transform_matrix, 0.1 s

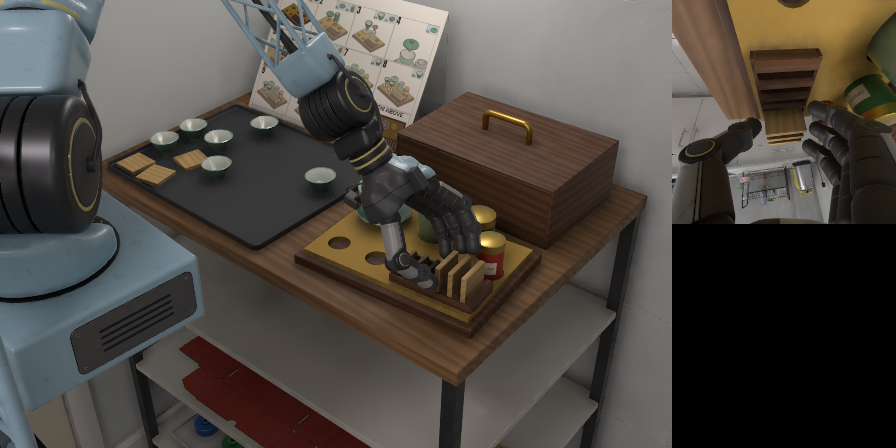R 601 -90 83, 23 -55 -81, 97 16 16, 65, tips 0 -43 176, 30 39 178, 0 45 178, -30 39 178. Base. Camera -198 -745 838, 56 62 -56, 73 -68 -3
matrix: -0.043 0.973 0.227 0.601 0.821 0.164 -0.547 -0.090 -0.570 0.163 -0.805 0.083; gripper: 0.065; thumb: 0.000 -0.043 0.176; index: 0.030 0.039 0.178; middle: 0.000 0.045 0.178; ring: -0.030 0.039 0.178
base: 0.000 0.000 0.000

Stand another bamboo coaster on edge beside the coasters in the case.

matrix: -0.043 0.973 0.227 0.601 0.821 0.164 -0.547 -0.090 -0.570 0.163 -0.806 0.085; gripper: 0.067; thumb: 0.000 -0.045 0.176; index: 0.030 0.042 0.178; middle: 0.000 0.045 0.179; ring: -0.030 0.042 0.178
